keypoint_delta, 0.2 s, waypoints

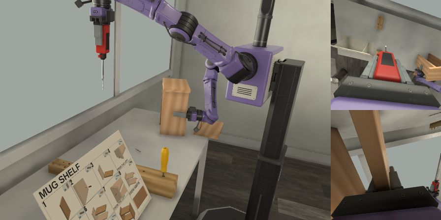R 101 556 1499, -100 -1 6, -6 0 -100, 22. L -236 127 1082, 0 100 0, 27 0 96, 46. Base. Camera 1458, 3 34 94, 100 -7 0

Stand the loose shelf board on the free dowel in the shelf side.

R501499509497502457503502502 L502498500496500492502501511 B500500500
